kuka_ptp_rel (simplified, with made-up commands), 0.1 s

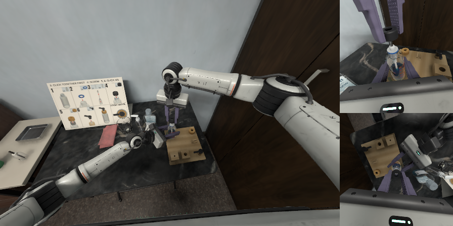R joints 82 13 -89 74 -97 88 -99, 517 -41 888, 0 -1 -100, 34 94 -1, 32. L joints 28 23 -59 82 -112 20 -35, 527 -59 775, 47 -77 -44, -85 -52 0, 47. Torso joints 381. Base. Head -4 48. Camera 149 -5 1348, 67 -4 -74, -7 -100 0

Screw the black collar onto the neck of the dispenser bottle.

R: PTP_REL {A1 -0.17, A2 -0.01, A3 -0.10, A4 -0.07, A5 -0.11, A6 -0.18, A7 -0.04}
R: GRIP(26.0)
L: GRIP(40.7)
